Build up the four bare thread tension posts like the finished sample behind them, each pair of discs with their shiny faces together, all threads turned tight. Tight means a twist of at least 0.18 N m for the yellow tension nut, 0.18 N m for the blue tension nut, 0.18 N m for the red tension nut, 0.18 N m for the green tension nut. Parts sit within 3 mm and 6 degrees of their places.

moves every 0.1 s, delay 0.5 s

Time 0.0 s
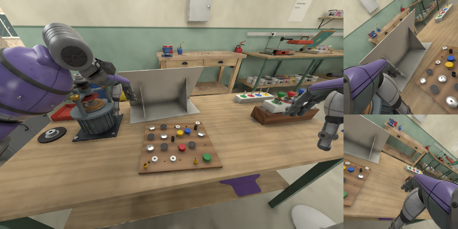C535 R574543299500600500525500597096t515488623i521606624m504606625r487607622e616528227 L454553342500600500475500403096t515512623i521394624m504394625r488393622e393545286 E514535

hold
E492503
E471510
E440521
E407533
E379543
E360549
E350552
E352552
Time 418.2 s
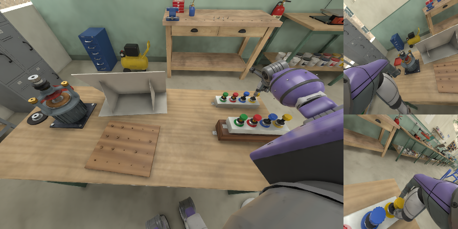C553 R624616374500600500582500557017t515526624i516569625m507545562r490543556e601561284 L382533252500600500540500408096t515512623i521394624m504394625r488393622e397504158 E476553

R500490500t500501500
R501479498m500500502
R503469495
R507460490
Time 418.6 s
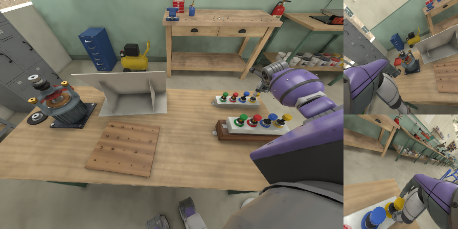C553 R624616374500600500582500557026t515519624i515575626m507544569r490540563e601561284 L382533252500600500540500408096t515512623i521394624m504394625r488393622e397504158 E476553

R510459484
R512456480
R512457479
R512459479
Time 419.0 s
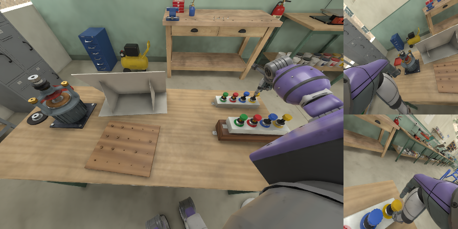C553 R624609373500600500582500557025t515519624i515574626m507544574r490540565e602559283 L382533252500600500540500408096t515512623i521394624m504394625r488393622e397504158 E476553

R512464481
R509472486
R506482491
R503492495
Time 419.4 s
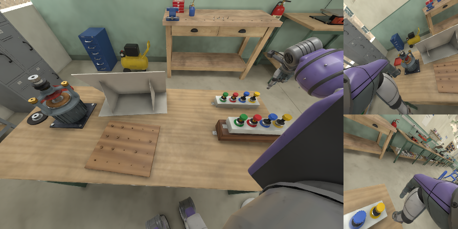C553 R628591366500600501582500557025t515520624i515574626m507544574r490540566e609551277 L382533252500600500540500408096t515512623i521394624m504394625r488393622e397504158 E476553

hold
hold
hold
hold
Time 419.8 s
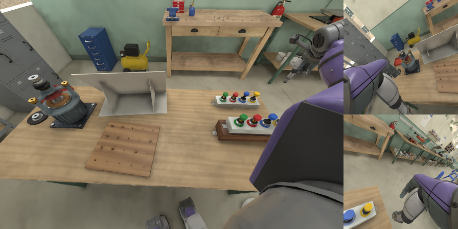C553 R632577359500600501582500557025t515520624i515574626m507544574r490540566e611551272 L382533252500600500540500408096t515512623i521394624m504394625r488393622e397504158 E476553

hold
hold
hold
hold
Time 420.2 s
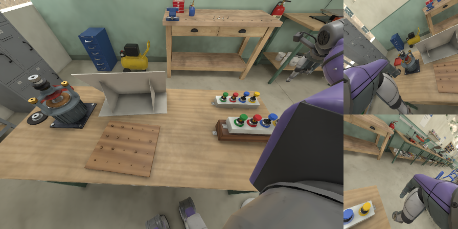C553 R633576358500600500582500557025t515520624i515574626m507544574r490540566e611551272 L382533252500600500540500408096t515512623i521394624m504394625r488393622e397504158 E476553

hold
hold
hold
hold
